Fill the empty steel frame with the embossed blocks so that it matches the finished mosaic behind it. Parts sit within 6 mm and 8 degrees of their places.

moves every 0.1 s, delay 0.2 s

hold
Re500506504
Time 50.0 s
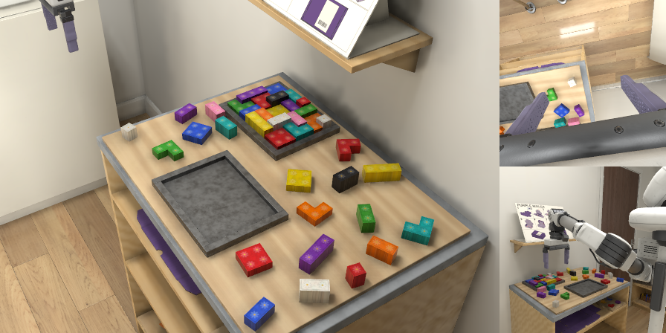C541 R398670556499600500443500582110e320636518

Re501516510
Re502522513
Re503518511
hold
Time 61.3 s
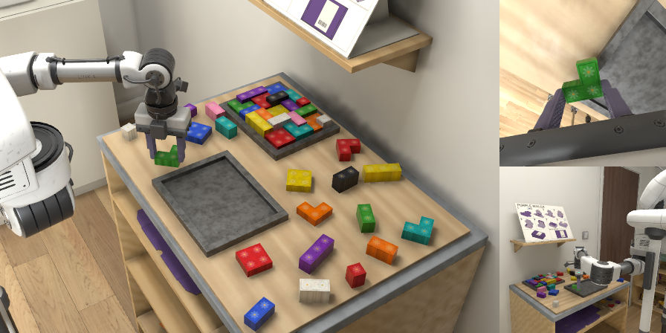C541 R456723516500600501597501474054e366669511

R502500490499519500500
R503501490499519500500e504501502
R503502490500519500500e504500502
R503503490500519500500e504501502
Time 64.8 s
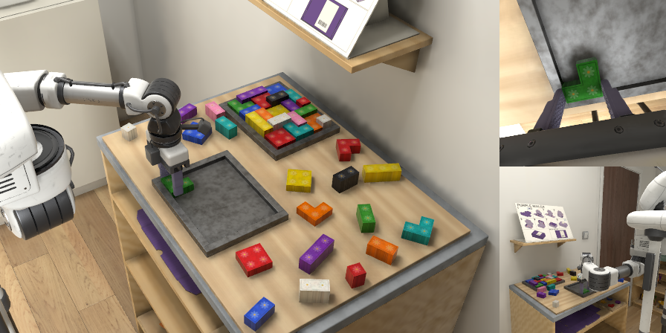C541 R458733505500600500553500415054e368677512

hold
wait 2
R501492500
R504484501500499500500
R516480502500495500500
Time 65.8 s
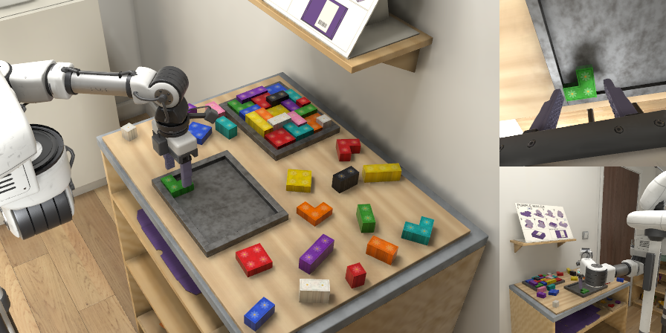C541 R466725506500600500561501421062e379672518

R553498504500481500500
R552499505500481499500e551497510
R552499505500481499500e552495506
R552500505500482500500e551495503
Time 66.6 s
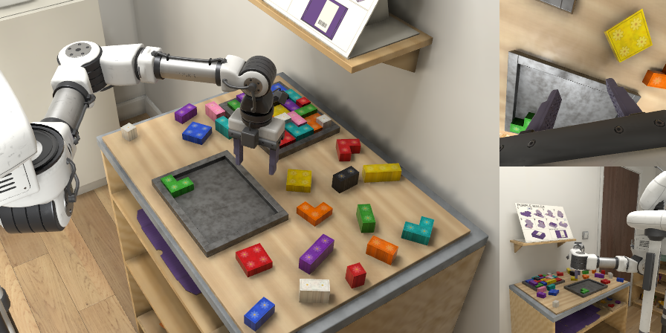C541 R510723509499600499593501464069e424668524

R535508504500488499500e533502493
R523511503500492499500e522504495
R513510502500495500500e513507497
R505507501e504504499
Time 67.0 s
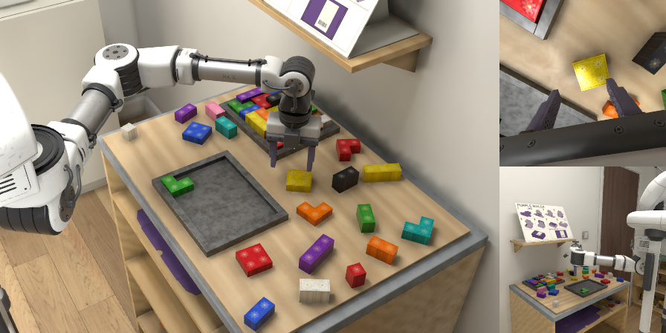C541 R527725510499600500599500485069e439669521

Re500501500
hold
hold
R500506501
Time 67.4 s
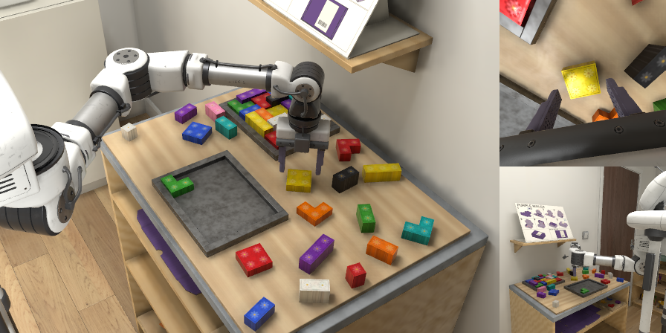C541 R529728511499600500599501488069e440670521

R500513501
R500516501
R500515500
R500512500
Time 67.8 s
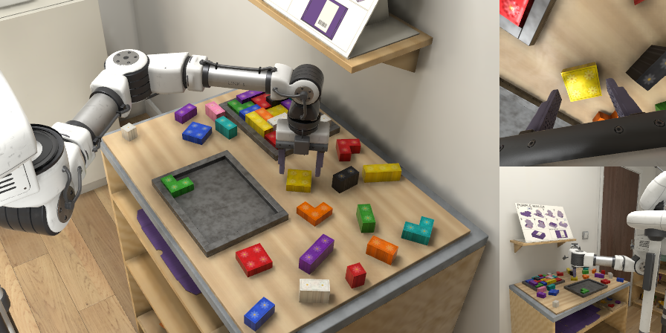C541 R529731511499600500599501488069e440673521

R500508500
R500504500
hold
hold
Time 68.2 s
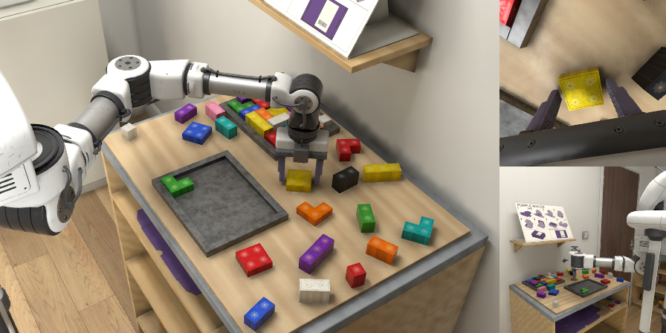C541 R529736511499600500599501488069e440675521

R500500500500500499474
hold
R500500500500500500500
hold
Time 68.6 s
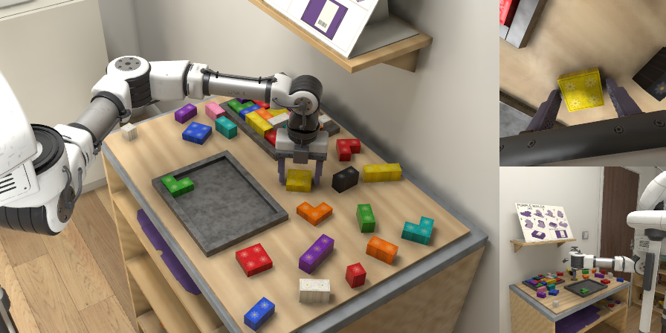C541 R529736511500600500599500488069e440675521

hold
hold
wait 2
R497492499500499500500
R493483498500497500500
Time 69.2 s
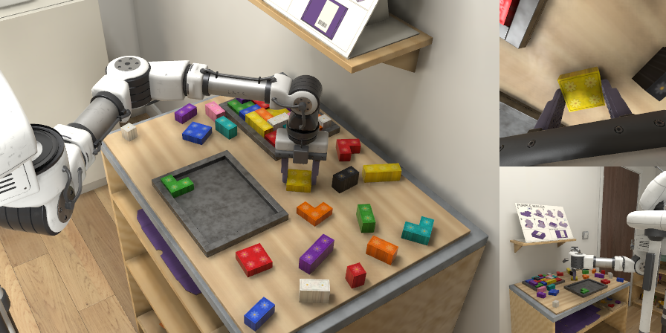C541 R529736511500600500599500488054e440675521

R483475495500493500500e483486504
R473473491500489500500e476483505
R464480488500485500500e467487506
R457490486500482501500e461493506
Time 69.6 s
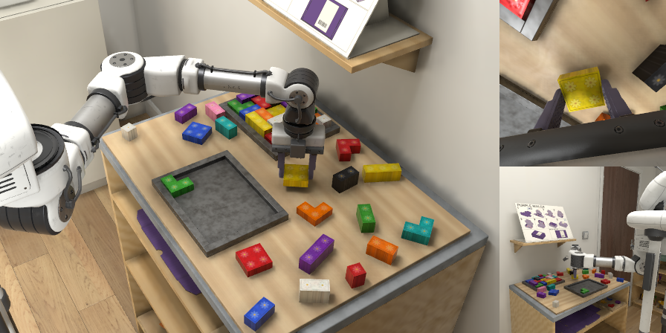C541 R524728510500600500600500495054e433670522

R454496485499480501500e460494504
R454499485499480500500
R454502485500480500500
R455505485500481501500
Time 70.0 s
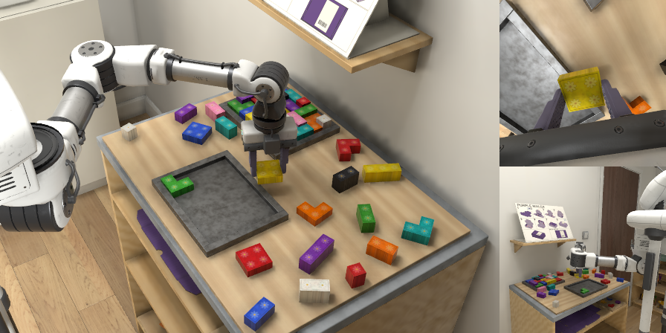C541 R506724504500600500598500521054e416667524

R460510487499483501500e465500497
R467515489499485500500
R477516493500490500500
R487514496500495500500
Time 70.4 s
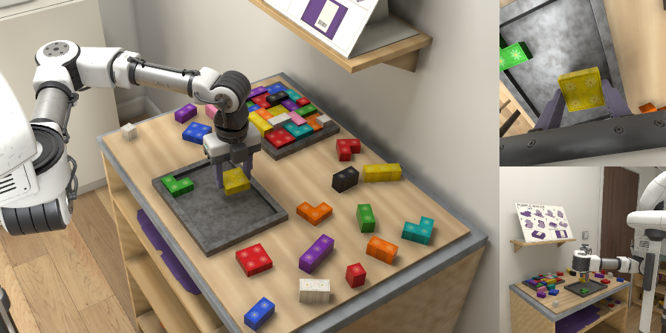C541 R489727498500600500589500546054e400668524

R495508498500498501500
hold
R500500500
hold
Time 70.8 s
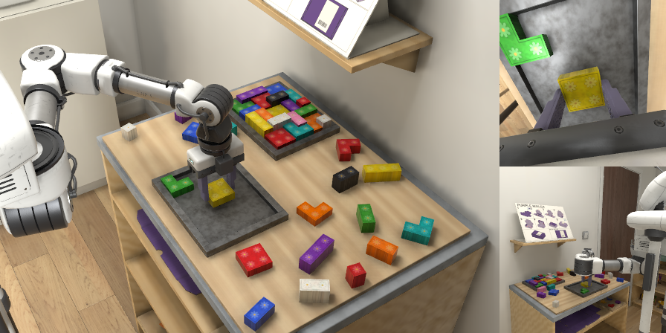C541 R484732496500600501585500553054e398670523

hold
R500502500
R500505500
R500506501500500499500
R500505501
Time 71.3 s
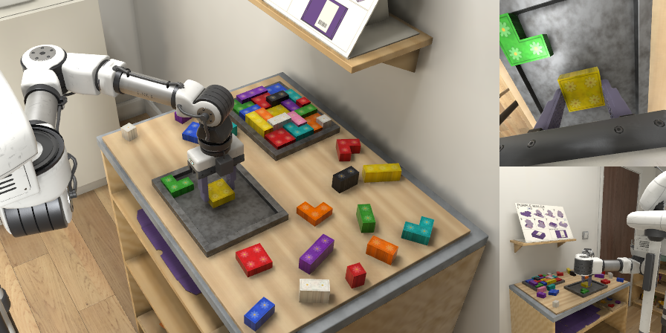C541 R484732497500600501585500552054e398670523

R500504500
R500503500
hold
hold
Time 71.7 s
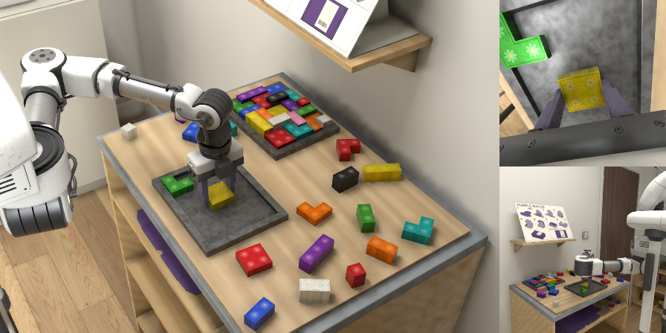C541 R484734497501600501585499552054e397672523

R500501500500500500510
R500501500500500500508
hold
hold
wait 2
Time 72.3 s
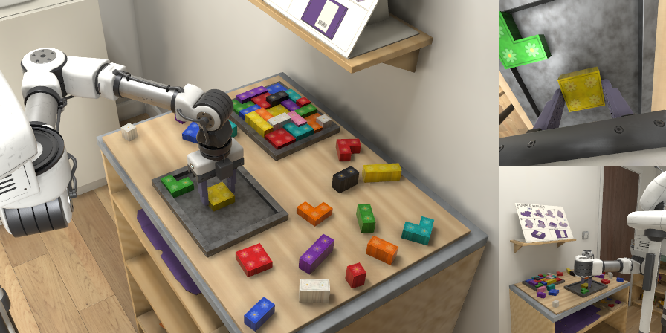C541 R484735497500600500585500553062e397672523

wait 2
R500492500
R502484500
R511478502498496499500
R523477504496492497479e513492502
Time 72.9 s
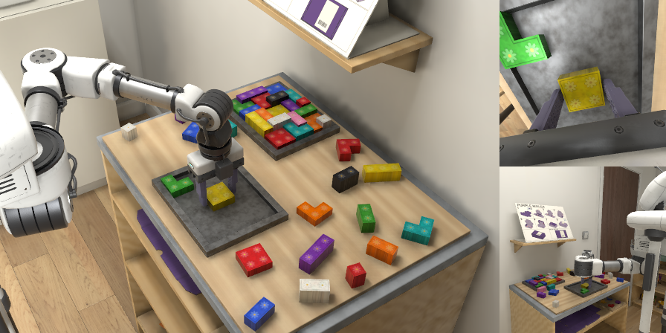C541 R484732497501600500585499553062e397670523

R535483506495489496500
R543490508494486495500
R547495508493484494500
R547496509493484493500e526508502
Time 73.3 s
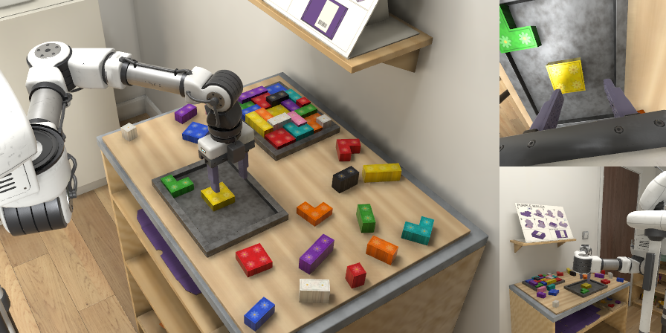C541 R495724499505600495578499563062e406669524

R547497509494484493500e525507501
R547498510495484493500e525507500
R548498510495484492500e525508499
R548497510496485491500e526506498
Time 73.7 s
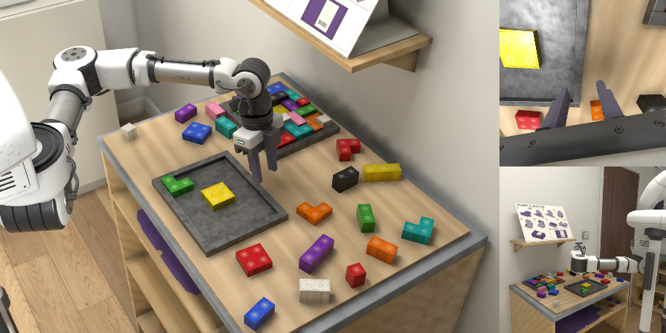C541 R515723502516598488561500579041e418673525

R547497510496485491500e525507498
R548497510497484491500e526506497
R548500511497484491500
R547503511497484491500
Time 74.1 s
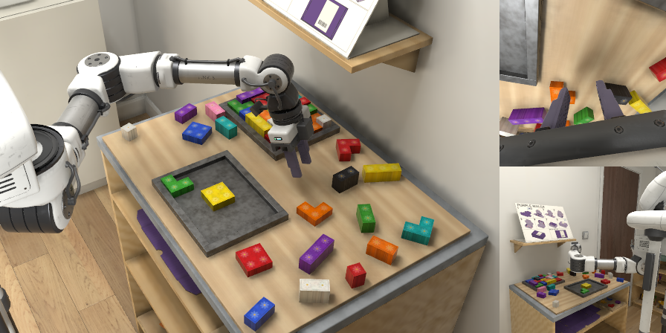C541 R535722506530594486541500591041e430675523

R547502511498484491500e525504494
R547500511499484491500
R547500512500484490500
R546502512500485490500
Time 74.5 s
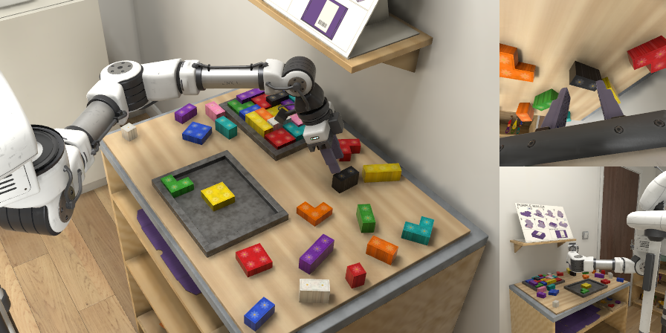C541 R555723510544589491519500598041e441678520

R540503510500487492500e524503490
R533502509500489493500e521500491
R522504506501492495500
R512509504501495497500
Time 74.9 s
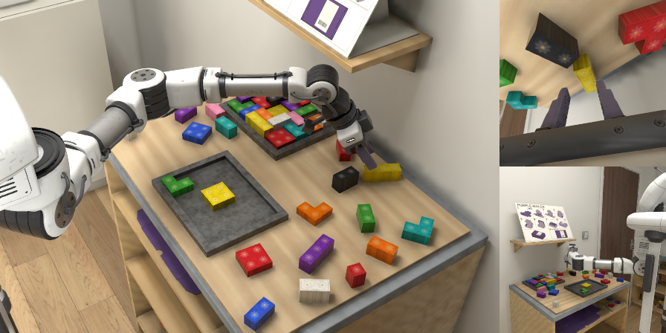C541 R573723515555584500499500600041e452679516

R505507502
hold
hold
hold
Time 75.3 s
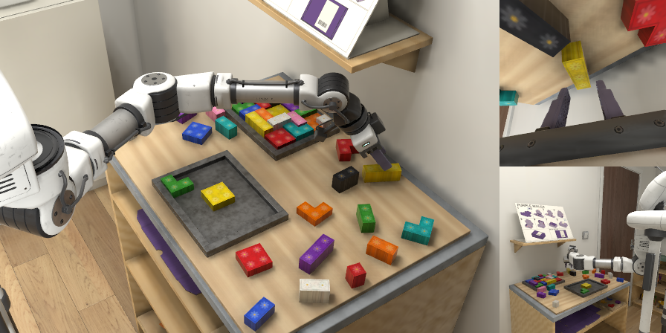C541 R578726516558581504492500600041e454681515

R500505500
R500509500
R500512500
R500511500
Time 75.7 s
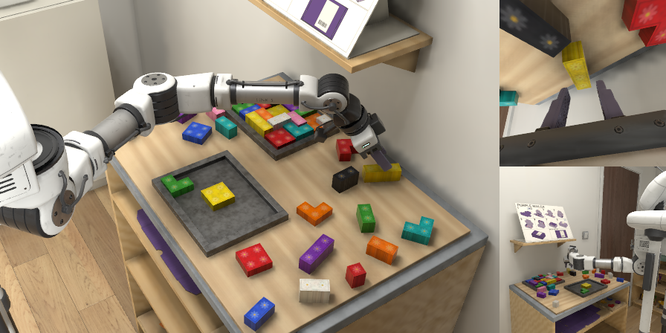C541 R578727516558581504492500600041e454682515

R500510500
R500507500
hold
hold
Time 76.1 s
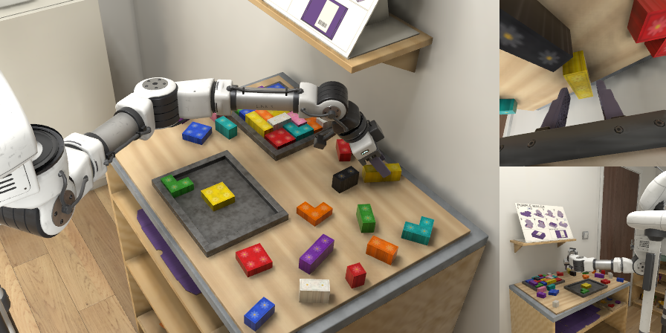C541 R578731516558581504493500600041e454684515

R500500500500500499474
hold
hold
hold
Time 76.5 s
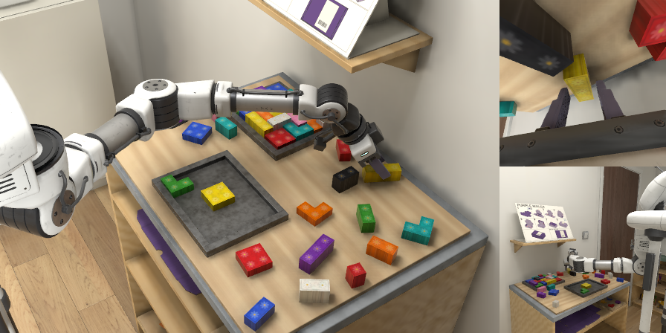C541 R578732516559581504493500600041e453685515

hold
hold
hold
hold
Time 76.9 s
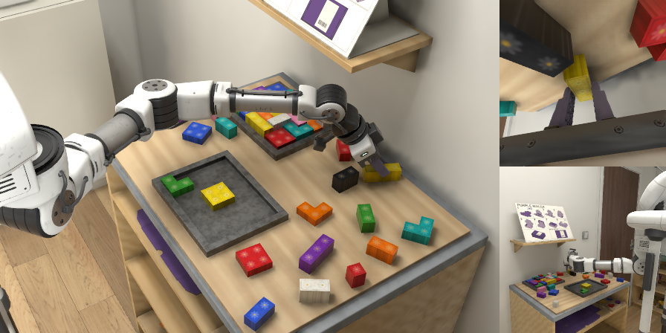C541 R578732516559581504493500600026e453685515

R498493503500501500500
R494485506
R487478513500502500500e486488507
R479476520500504500500
R471481527500506500500
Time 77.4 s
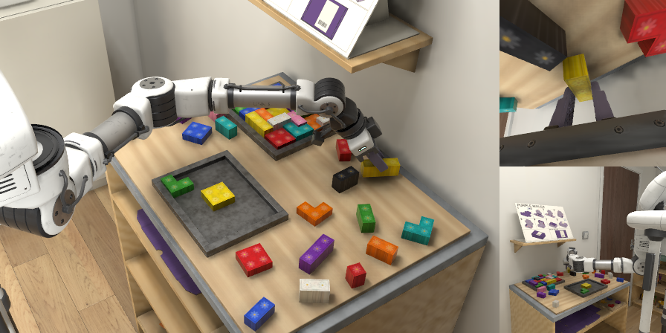C541 R576726519559581504494500600026e451682516

R464487531500508500500
R460492533500509500500e466502511
R459494533500509500500e466501509
R457494531500509500500
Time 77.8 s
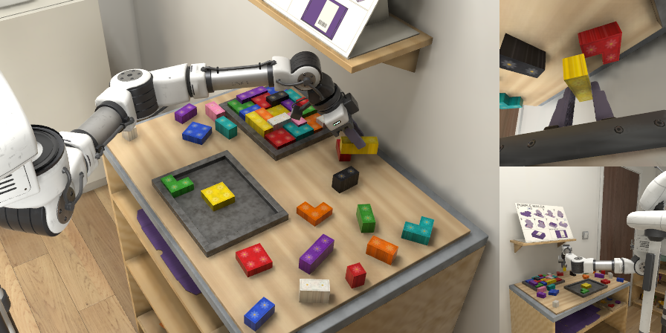C541 R561720531559581497505500600026e438682521

R456492528499510500500
R455489524499511501500
R454487521500511501500e470498503
R451489517500512500500e468500502
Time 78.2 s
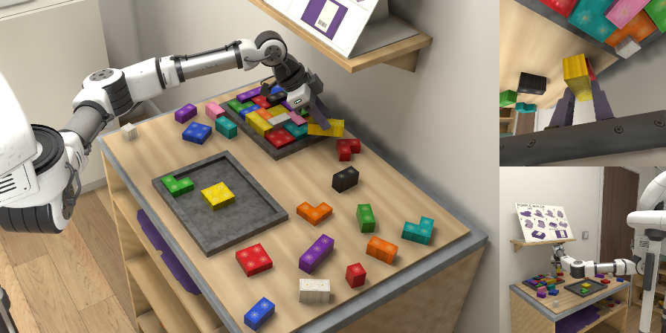C541 R543716543558581488520500598026e424684524

R448493512500513500500e467502501
R447498504500514500500
R447500496500515500500
R448502486500516501500e464509495
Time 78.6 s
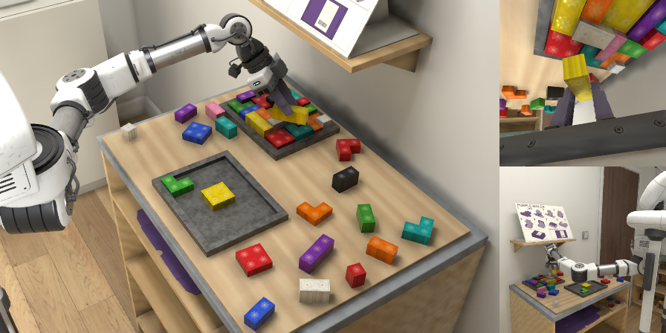C541 R521713549555581478537500593026e409685524

R450504477500516501500e463509493
R454505468499515501500e463510491
R458505462499514500500e465514489
R463505457500514501500e468514488
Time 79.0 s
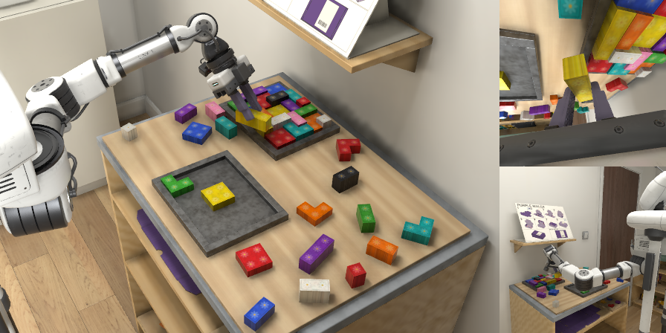C541 R500714540549581466557500582026e393690521

R468504453500513501500e471511488
R472504450499512501500e474510488
R474504449499511500500e476511487
R477505448499510500500e478511487
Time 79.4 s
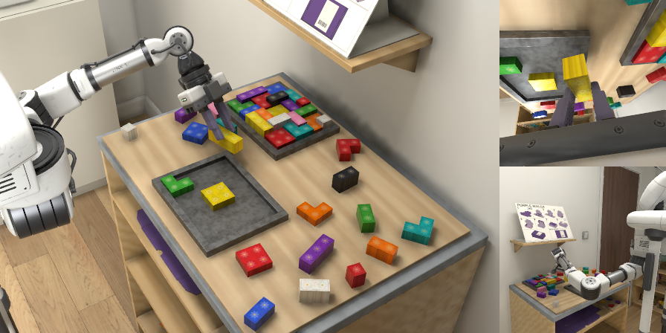C541 R485716522541581458571500570026e380695516

R480505447500510501500
R483506447500509501500
R485508450499508501500e488511490
R488513457499507500500e490511490
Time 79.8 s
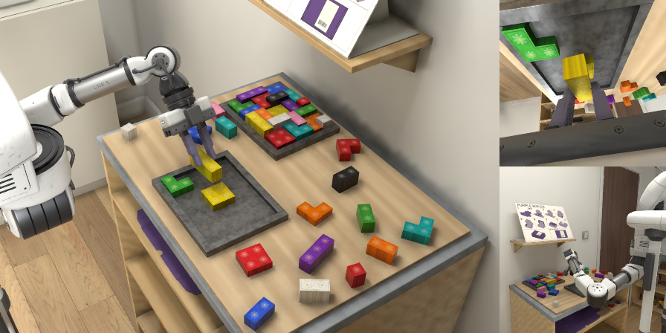C541 R476718500535581453580500559026e372699511

R491515466499505500500
R495515477500503500500
R497513486
R499508494
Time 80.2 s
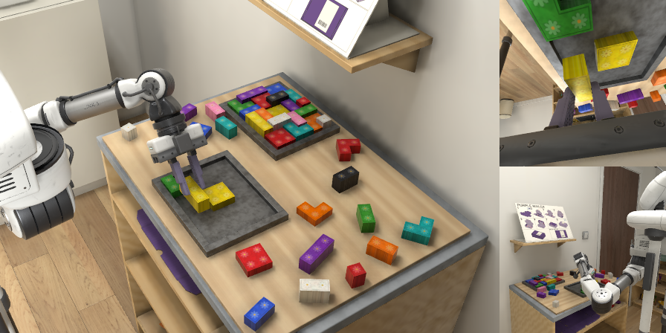C541 R472723485531581450585500553026e368704507

hold
R500500500
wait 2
R500501500499501500500
R500503500
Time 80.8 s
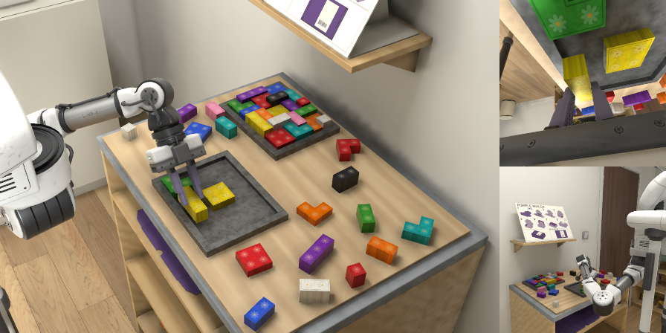C541 R471725484531581450585500553026e367705506

R500504500
R500505500
R500506500
R499506499
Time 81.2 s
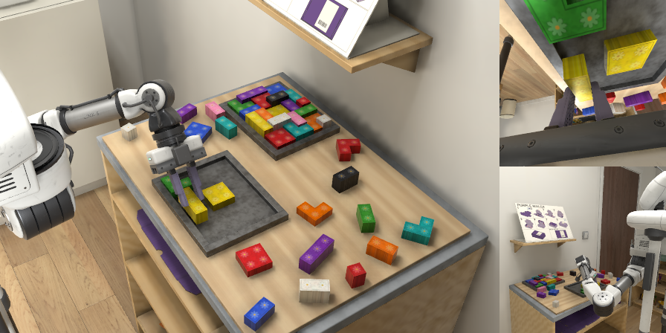C541 R471727484531580449585501552026e368707506

R499505499
R499504500
R500504500
hold
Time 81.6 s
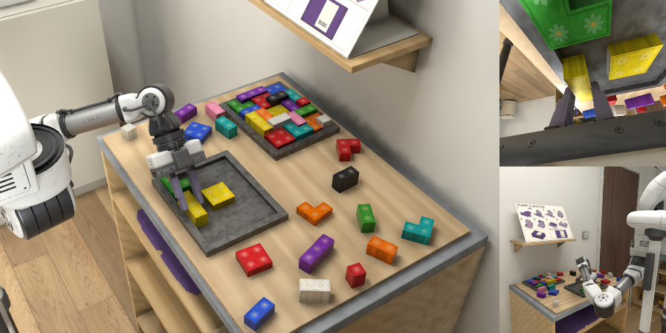C541 R471729483531580449585500552026e367708505

R500501500
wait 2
R500500500500499500510
R500500500500500500508
R500500500500500500500
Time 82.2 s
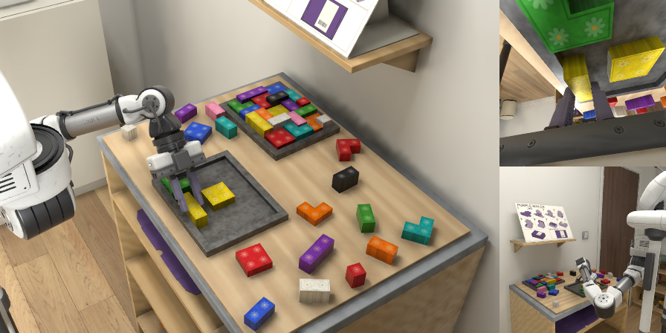C541 R471730483531580449585500552026e367708505

hold
hold
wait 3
R500492500
R502483499e503488508
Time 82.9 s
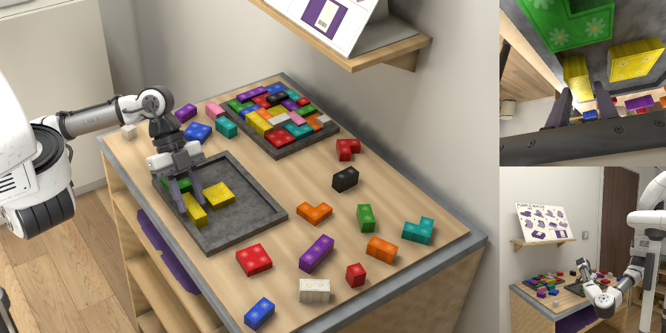C541 R471730483531580449585500552034e367708505

R511478494502501501500
R522479488504502503507
R534486482507503504500
R542494478508503505500e555472531
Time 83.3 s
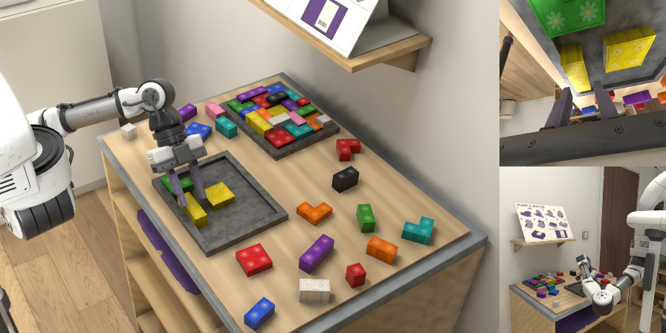C541 R474723482530582451586500552034e373702511

R545498476509503505500e562471528
R546500476509503505500e567472522
R546501476509503504500e571475514
R546501476509503504500e572475507
